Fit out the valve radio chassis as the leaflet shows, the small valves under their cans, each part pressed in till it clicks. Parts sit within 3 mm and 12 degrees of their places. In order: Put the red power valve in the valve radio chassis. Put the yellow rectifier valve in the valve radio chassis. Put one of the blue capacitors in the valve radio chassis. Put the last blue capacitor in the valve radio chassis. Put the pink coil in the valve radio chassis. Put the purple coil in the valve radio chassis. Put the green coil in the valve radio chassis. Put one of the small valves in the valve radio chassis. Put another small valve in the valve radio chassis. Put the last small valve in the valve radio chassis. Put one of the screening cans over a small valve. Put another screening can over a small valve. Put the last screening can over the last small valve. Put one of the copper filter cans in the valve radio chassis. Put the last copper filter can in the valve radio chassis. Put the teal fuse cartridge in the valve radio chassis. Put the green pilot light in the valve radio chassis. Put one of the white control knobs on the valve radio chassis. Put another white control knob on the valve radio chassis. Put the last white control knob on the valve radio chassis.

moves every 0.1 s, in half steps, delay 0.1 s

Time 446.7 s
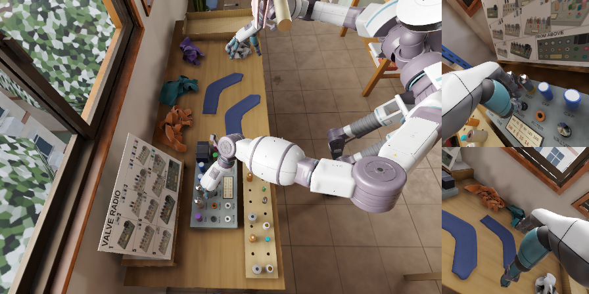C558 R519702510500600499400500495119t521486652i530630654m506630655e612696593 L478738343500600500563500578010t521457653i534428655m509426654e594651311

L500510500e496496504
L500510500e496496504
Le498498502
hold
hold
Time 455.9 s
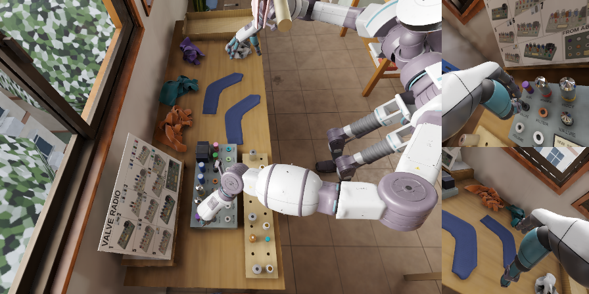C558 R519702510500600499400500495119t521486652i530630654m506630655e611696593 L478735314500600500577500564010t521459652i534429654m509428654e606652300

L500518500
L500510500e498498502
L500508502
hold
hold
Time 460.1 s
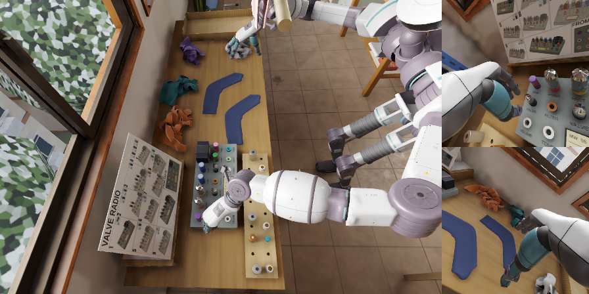C558 R519702511500600499400500495119t521486652i530630654m506630655e612696593 L485735307500600499577500564026t521465653i534418654m509419654e614652294

L583490403502504500500i500495500e598510444
L585488403500504500500t500502500e602514448
L587494405500504498500e601518456
L581496408500504500500e595518463
L570508418e582522472
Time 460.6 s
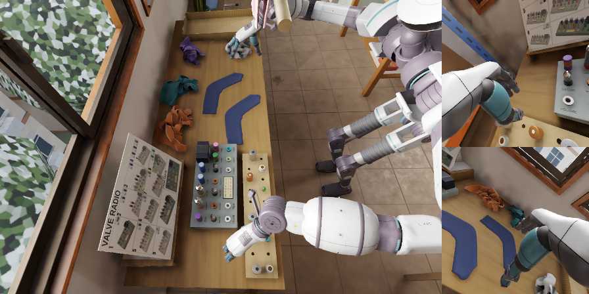C558 R519702510500600499400500495119t521486652i530630654m506630655e612696593 L506731283500600500579501561042t521474653i534411654m509412654e640654280

L555512434500502500500e563518481
L539524457e537514489
L522526474
L509518489
hold
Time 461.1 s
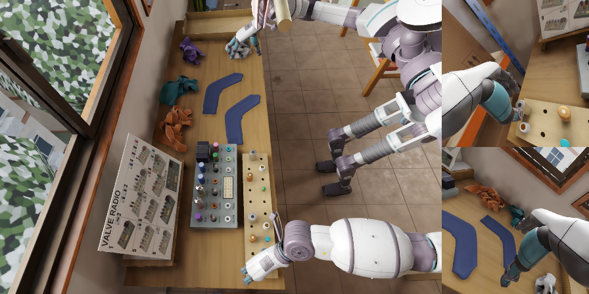C558 R519702510500600499400500495119t521486652i530630654m506630655e612696593 L520735268499600500580501560042t521474653i533411654m509412654e655659275

hold
L500500500
L500504500
L500518500
L500534500t500499500i500501500m500502500
L500542498t500495500i500504500m500505500
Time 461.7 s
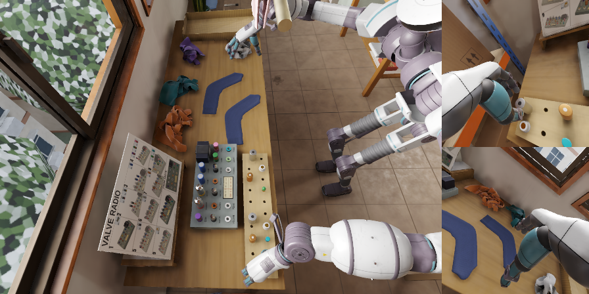C558 R519702510500600499400500495119t521486652i530630654m506630655e612696593 L520738267500600500580500560042t521474653i533411654m509412654e655659275

L500540500t500492500i500508500m500508500
L500524500t500489500i500510500m500510500
Lt500490500i500510500m500505500
Lt500499501i500504500m501500500
Lt501499500i500500499m500502499
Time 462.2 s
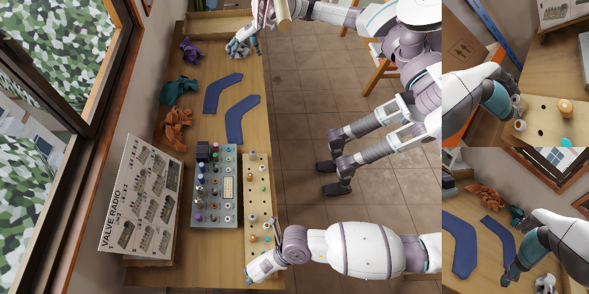C558 R519702510500600499400500495119t521486652i530630654m506630655e612696593 L520745267500600500580500560025t521466653i534420655m509420655e653661275

Lt501494498i499501499m500504498
Lt501492497i499502499m500505498
Lt501493498
Lt501492498i500505499m500506498
L500496502
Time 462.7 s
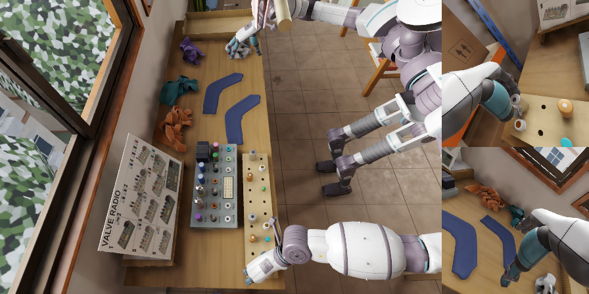C558 R519702510500600499400500495119t521486652i530630654m506630655e612696593 L520745267500600500580500560025t522466653i533420654m509420654e653661275

L500480502t500491498
L498460500
L494436506e502484498
L485420517e494480504
L465416541t500490498i499505499e469470510
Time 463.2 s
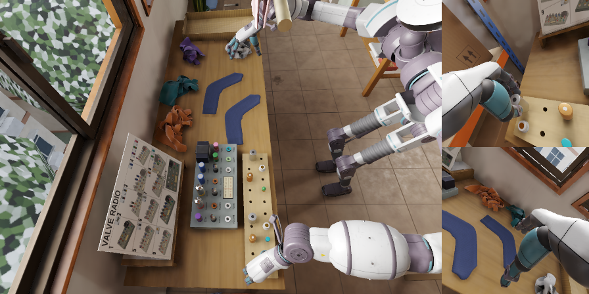C558 R519702510500600499400500495119t521486652i530630654m506630655e612696593 L520738268500600500580501560024t522466653i534421654m509421654e654660275

L445426562
L426436582t501488498m499506499
L419452590500500498500
L417462595m500506498e405464541
L417468597t501489497e409468545
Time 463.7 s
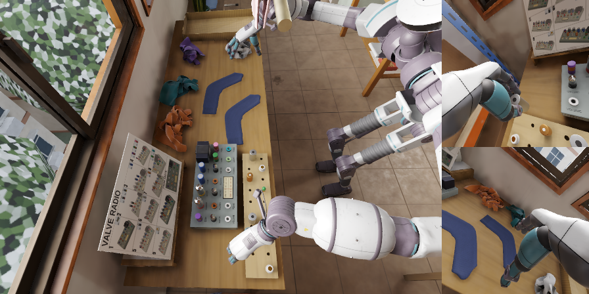C558 R519702510500600499400500495119t521486652i530630654m506630655e611696593 L505719284500600500580500560024t521465653i534421655m509421655e640652280

L419468594500502500500e411472549
L423474590e412476553
L430482580e424482550
L443496566e439490543
L461512545e456496531
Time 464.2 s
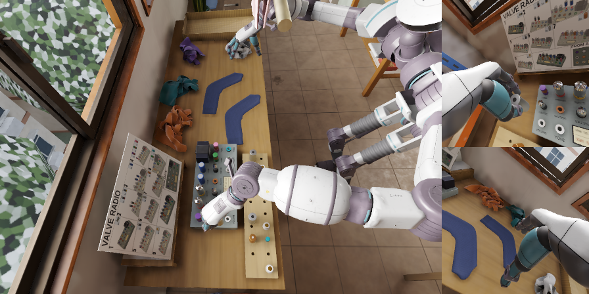C558 R519702510500600499400500495119t521486652i530630654m506630655e611696593 L484712308501600500581499559024t522465653i534421655m509421655e617645293

L476520526
L489516511
hold
hold
hold
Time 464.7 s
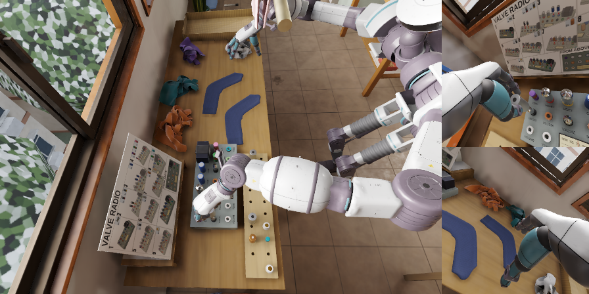C558 R519702510500600499400500495119t521486652i530630654m506630655e612696593 L478715315501600500581500559024t522465653i534421655m509421655e610645298

L500512500
L500526500
L500534498
L500532498
L500538498
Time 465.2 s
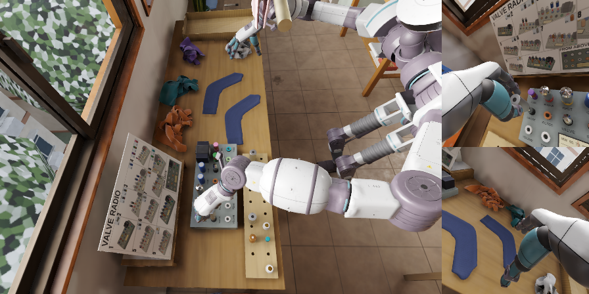C558 R519702510500600499400500495119t521486652i530630654m506630655e612696593 L478719315500600500581500559024t522465653i534421655m509421655e609646298

L500546500e494512502
L500552500
L498548500
L500540500
L500532502
